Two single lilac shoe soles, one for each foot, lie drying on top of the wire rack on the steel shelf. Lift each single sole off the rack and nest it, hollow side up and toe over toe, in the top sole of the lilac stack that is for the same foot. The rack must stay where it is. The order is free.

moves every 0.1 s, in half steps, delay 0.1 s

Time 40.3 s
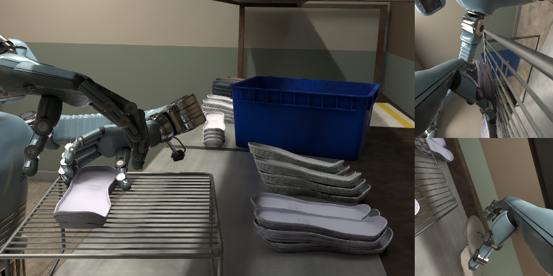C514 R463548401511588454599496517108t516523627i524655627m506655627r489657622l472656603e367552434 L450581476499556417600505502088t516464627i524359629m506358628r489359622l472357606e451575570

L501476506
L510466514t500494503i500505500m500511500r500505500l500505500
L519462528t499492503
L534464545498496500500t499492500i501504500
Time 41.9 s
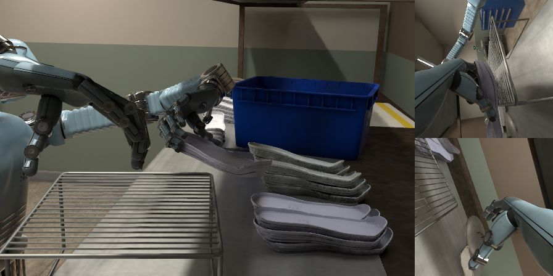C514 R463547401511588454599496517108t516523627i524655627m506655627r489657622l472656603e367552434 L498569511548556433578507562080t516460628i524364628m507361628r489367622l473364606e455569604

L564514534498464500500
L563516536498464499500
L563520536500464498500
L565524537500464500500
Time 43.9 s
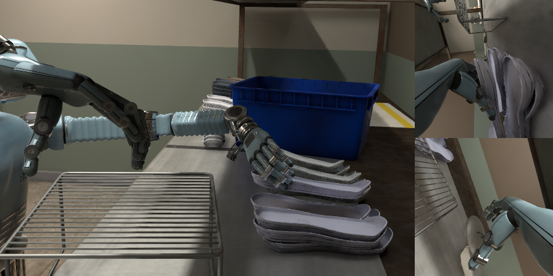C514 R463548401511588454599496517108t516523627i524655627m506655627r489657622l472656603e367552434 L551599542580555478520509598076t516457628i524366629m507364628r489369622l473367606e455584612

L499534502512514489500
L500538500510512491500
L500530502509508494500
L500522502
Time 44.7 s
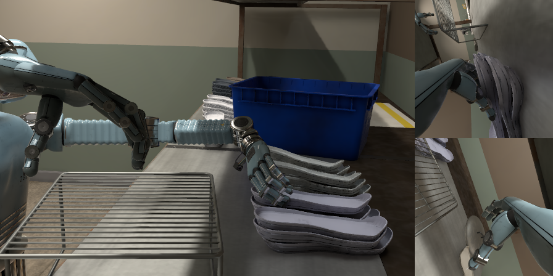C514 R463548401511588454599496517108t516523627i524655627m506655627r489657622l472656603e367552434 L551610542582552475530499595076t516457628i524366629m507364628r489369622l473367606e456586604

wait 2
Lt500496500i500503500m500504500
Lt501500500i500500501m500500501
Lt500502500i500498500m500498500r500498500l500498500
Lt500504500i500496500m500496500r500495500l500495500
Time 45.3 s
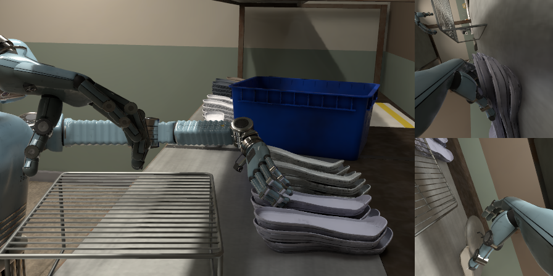C514 R463548401511588454599496517108t516523627i524655627m506655627r489657622l472656603e367552434 L551610542582552475530499595077t516458628i524365629m507363629r489369622l473367606e457587603

Lt499508500i500489499m500489499r500483500l500487500
Lt499516498i500485498m500484498r500480500l500482498
Lt500515498i500483498m500489499l499483496
Lt500510498i501491499l500493498
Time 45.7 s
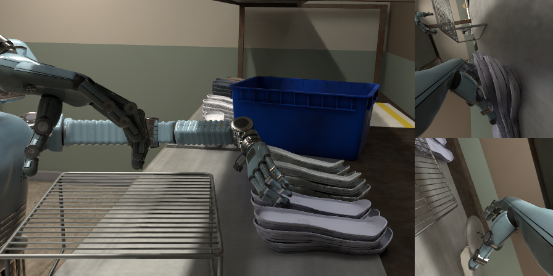C514 R463547401511588454599496517108t516523627i524655627m506655627r489657622l472656603e367552434 L551610543582552475530499595097t516467628i524354628m507352628r489353623l472352606e457587603

Lt501503500i500499500m499500500l500500501
hold
Lt500499500i500503501
Li501502500
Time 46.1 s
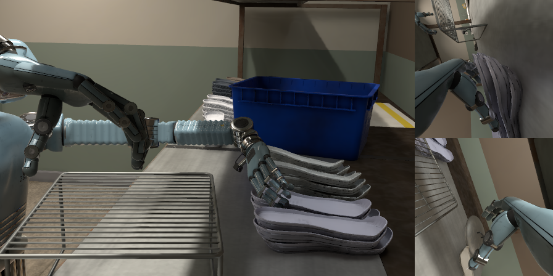C514 R463548401511588454599496517108t516523627i524655627m506655627r489657622l472656603e367552434 L551610542582552475530500595108t516476627i524347627m506348628r489347622l472346604e457587603

Lt500499499
hold
L500494502
L500478502
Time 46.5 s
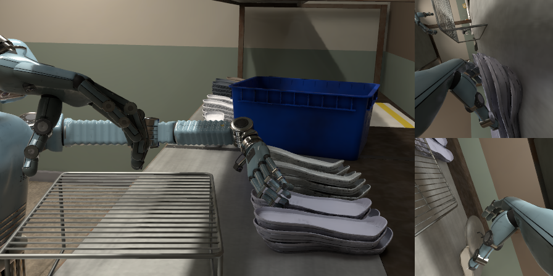C514 R463548401511588454599496517108t516523627i524655627m506655627r489657622l472656603e367552434 L551610542582552475530500595108t516474626i525348627m506348628r489347622l472346605e457587603

L496462501t500501500
L486452503
L470448512
L449448519
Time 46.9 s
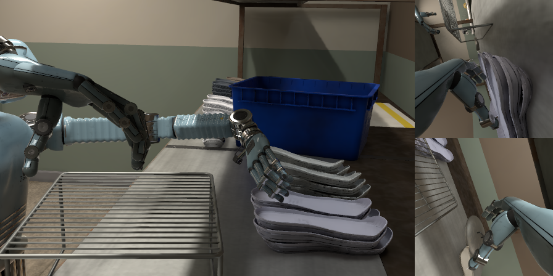C514 R463548401511588454599496517108t516523627i524655627m506655627r489657622l472656603e367552434 L550603543582552475530499595108t516474626i525348627m506348628r489347622l472346605e456583606

L432446523
L420442526
L416440525
L417442525
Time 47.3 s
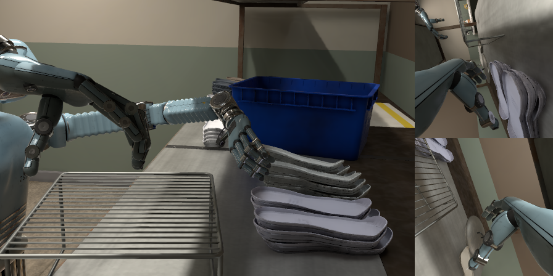C514 R463548401511588454599496517108t516523627i524655627m506655627r489657622l472656603e367552434 L535590548582552476529499596108t516474626i525348627m506348628r489347622l472346605e447577633

L425446523
L439454519
L456468515
L479484507
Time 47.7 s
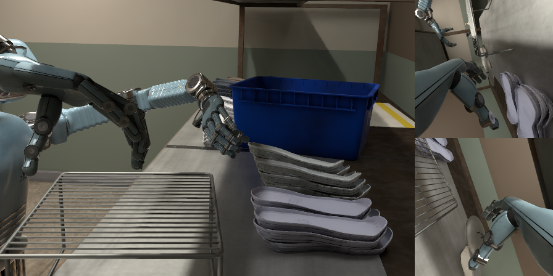C514 R462547401511588454599496517108t516523627i524655627m506655627r489657622l472656603e367552434 L521580552582552475529499596108t516474626i525348627m506348628r489347622l472346605e440572643

hold
hold
hold
hold
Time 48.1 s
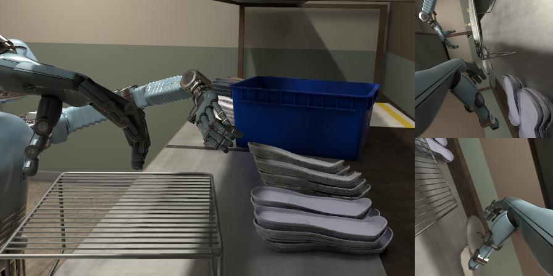C514 R463548401511588454599496517108t516523627i524655627m506655627r489657622l472656603e367552434 L518578553582552475530499595108t516474626i525348627m506348628r489347622l472346605e439571644

hold
hold
hold
hold
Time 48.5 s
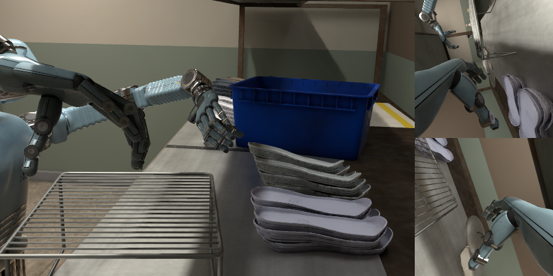C514 R463548401511588454599496517108t516523627i524655627m506655627r489657622l472656603e367552434 L518578553582552475530499595108t516474626i525348627m506348628r489347622l472346605e439571644

hold
hold
hold
hold
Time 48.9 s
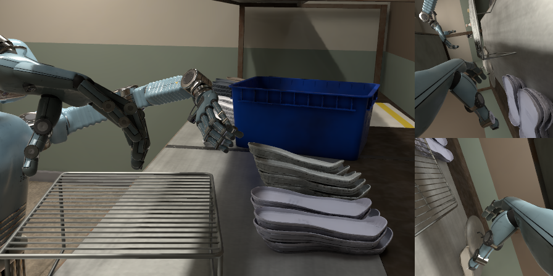C514 R463548401511588454599496517108t516523627i524655627m506655627r489657622l472656603e367552434 L518578553582552475530499595108t516474626i525348627m506348628r489347622l472346605e439571644

done
